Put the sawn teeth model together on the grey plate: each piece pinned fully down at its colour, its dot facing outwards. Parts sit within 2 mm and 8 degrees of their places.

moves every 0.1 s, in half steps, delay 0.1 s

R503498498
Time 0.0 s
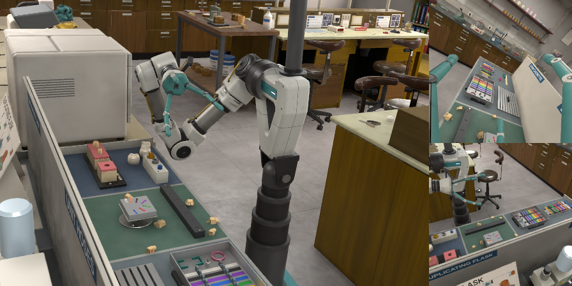C523 R496612582532517407406496467175t500404700i583548700m417548700e487682680

B497503500
B490511500
B481521500
B472532499
B464540499
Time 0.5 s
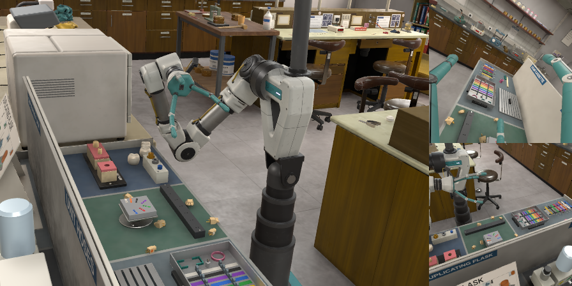C523 R502612580532516407406496467175t500404700i583548700m417548700e492682677

B459545499
B457546499
B458545499
B461541500
B467535500
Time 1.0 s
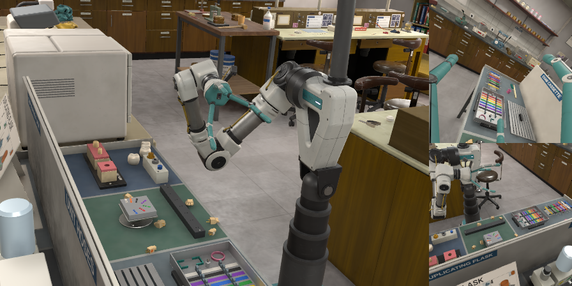C523 R531612563532517407406496467175t500404700i583548700m417548700e519682663

B475527499
B484518499
B493507500
hold
hold
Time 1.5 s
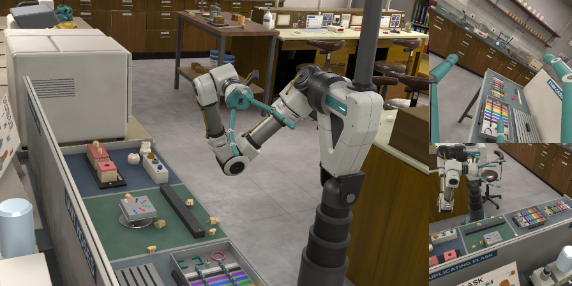C523 R544612556531517407406496467175t500404700i583548700m417548700e535682656

hold
hold
hold
hold
hold
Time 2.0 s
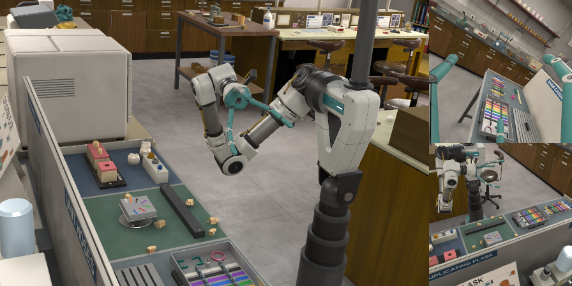C523 R542612558532516407406496467175t500404700i583548700m417548700e534682656

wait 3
R503498498
R509498495
R514496489503498501500
R524494481505496501500e479480496
R533492473510492501500e466468494
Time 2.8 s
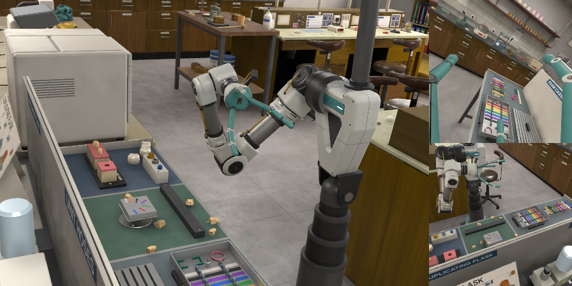C523 R543612557532517407406496467175t500404700i583548700m417548700e534682655

R542492468514492504500e456458493
R552494462516490504500e450448490
R562498459519490505500e445440489
R567506456524490505500e439428487
R570514454527492507500e436418487
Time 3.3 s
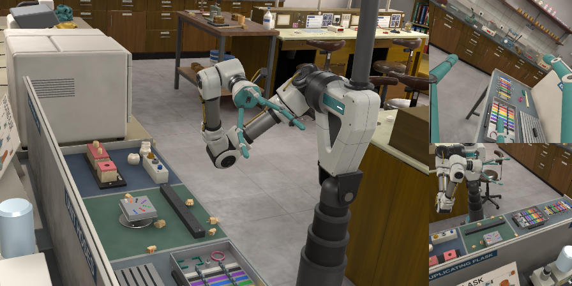C523 R552611551537526411408497461175t500404700i583548700m417548700e526673653

R573524454531494509500e434406486
R572534457534496510500e435394488
R565548461538500513500e436386489
R554560466540504513500e440376493
R542572473543510514500e444368496
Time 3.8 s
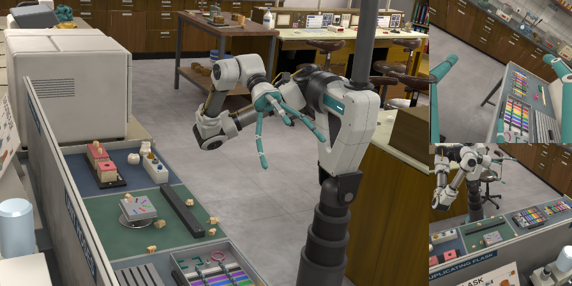C523 R565618543538546420409501458175t500404700i583548700m417548700e513654649

R527582479544514516500e452362501
R509588488542520517500e459360506
R488592495542524519500e467356508
R466592506540530520500e476354514
R448590514538534521500e484358516
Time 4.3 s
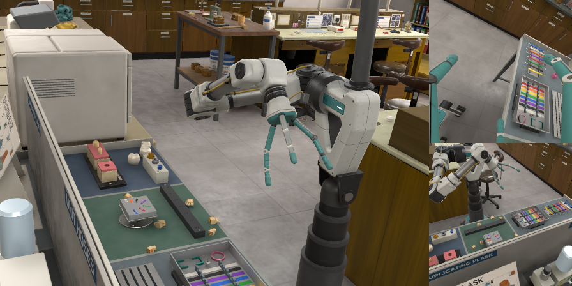C523 R569636540524571434405502468175t500404700i583548700m417548700e503627648

R432584522536538521500e493360520
R418576530532542523500e501366521
R408564536528544523500e505374525
R401552540522544522500e514382524
R398540544519542521500e517388529
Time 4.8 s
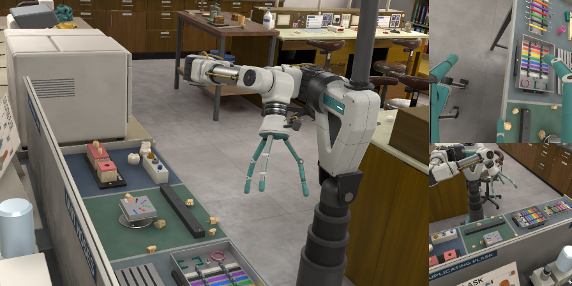C523 R556653545500586449401494490175t500404700i583548700m417548700e501599651

R399530546517540520500e519400528
R405520544513536518500e522410526
R413512542510534517500e522424522
R423506539506530515500e520436523
R437502535505526513500e517450518
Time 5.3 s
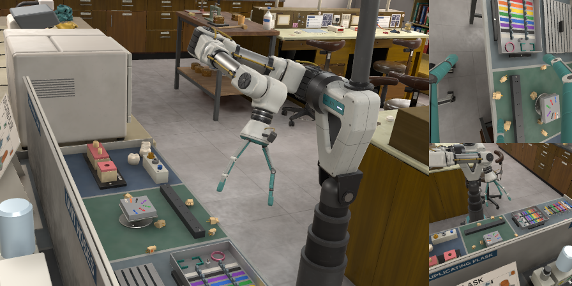C523 R532661555474589463404479518175t500404700i583548700m417548700e505579656

R451500527503520510500e514464515
R469498518504514507500e509474511
R485498509e506484506
hold
R500498500
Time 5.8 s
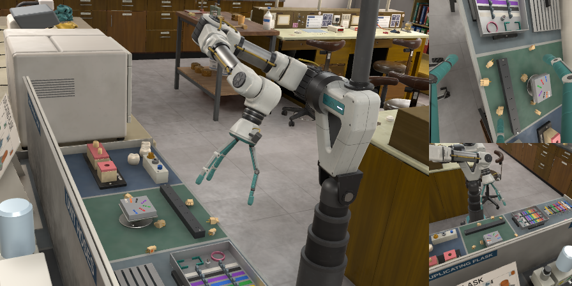C523 R521661561464588470409473530175t500404700i583548700m417548700e508571658

hold
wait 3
R505496497
R507496496
hold
hold
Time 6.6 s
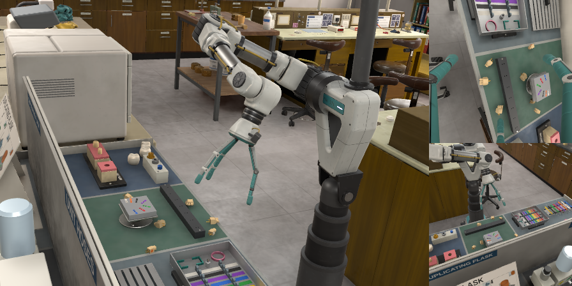C523 R521661561464588471409472530175t500404700i583548700m417548700e508571658

hold
hold
R504498500498504504500t500505500i495497500m505497500
R508498502495512508500t500511500i491495500m509495500
R513500506493524516500t500512500i490494500m510494500
R518502510488536523500t500511500i490495500m510495500
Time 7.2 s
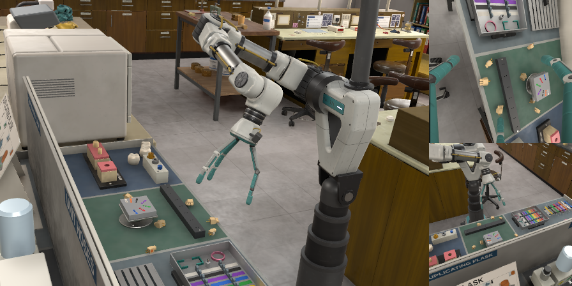C523 R521661561462588470410472532168t500409700i578545700m422545700e509570657

R524504514483550534500t500511500i490495500m510495500
R528508516475558540500t500511500i491495500m509495500
R528516516472558542500t500511500i491494500m509494500
R524528514470552539500t500511500i491494500m509494500
R518554510476538530500t500511500i490494500m509494500
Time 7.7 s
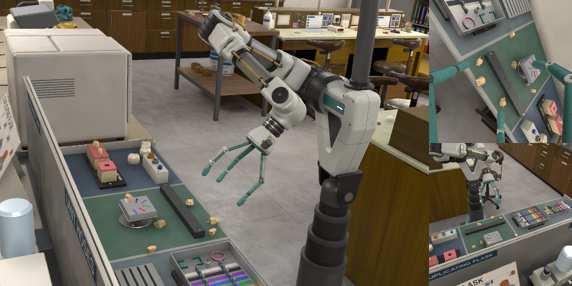C523 R524662565436574477432461562132t500428700i563536700m437536700e515565635

R513578506483526522500t500511500i490495500m510495500
R509596504489514513500t500511500i490494500m510495500
R505600501t500511500i490494500m510494500
R504582500t500511500i490494500m510494500
R503560501t500512500i490494500m510494500
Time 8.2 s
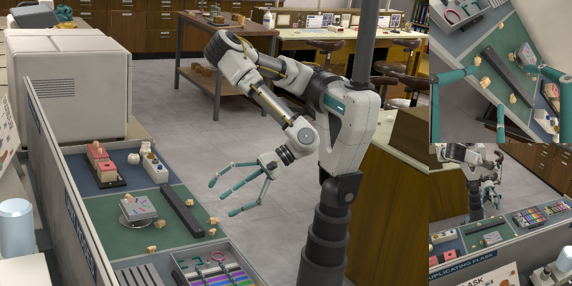C523 R525676567422560482451460578096t500446700i547527700m452528700e519577613

R504534500t500512500i490494500m510494500
Rt500512500i490494500m510494500
Rt500512500i489494500m511494500
R502500499t500513500i489494500m511494500
Rt500512500i489494500m511494500
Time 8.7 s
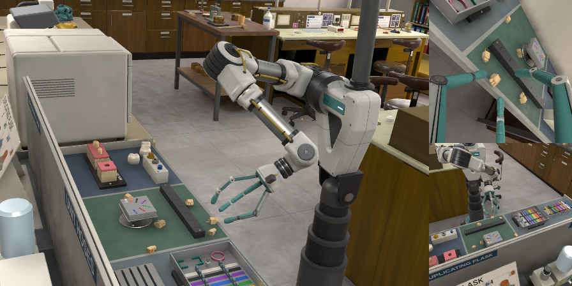C523 R525684567422560482452460578059t500465700i532518700m468518700e519583609

Rt500506500i495497500m505497500
Rt500504500i495497500m505497500
Rt500504499i495497499m505497499
R501500497t500501500i498499500m502499500
R498504497i499499500m501499500
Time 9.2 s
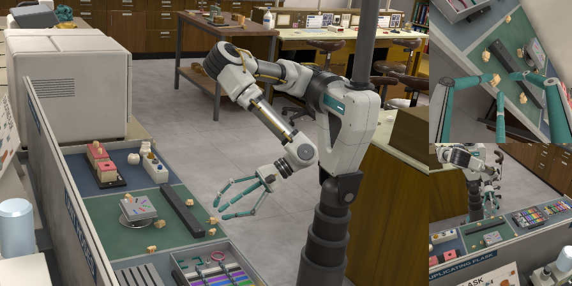C523 R525684567422560482451460578034t500478700i520512700m479512700e519583609

R491512496500502500500
R486520496
R483526494e497510499
R483526494502502499500
R487522494
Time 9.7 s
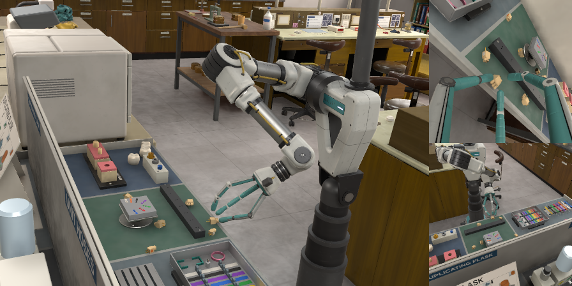C523 R523687566422560482452461578032t500478700i519511700m480511700e519585609

R491514496
R496508498
hold
Rt500499500
Rt500502500i497499500m502498500
